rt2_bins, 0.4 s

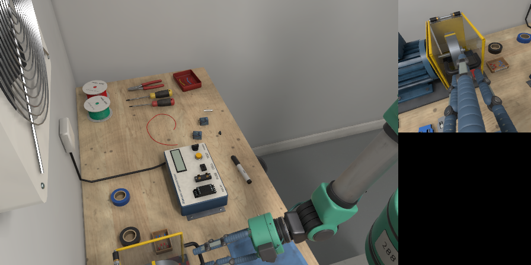R 717 -110 139, 93 -15 -35, 5 -86 51, 39. Camera 849 284 951, -22 -70 -68, -96 29 0

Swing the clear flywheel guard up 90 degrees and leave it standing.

0 129 128 127 128 128 128 255
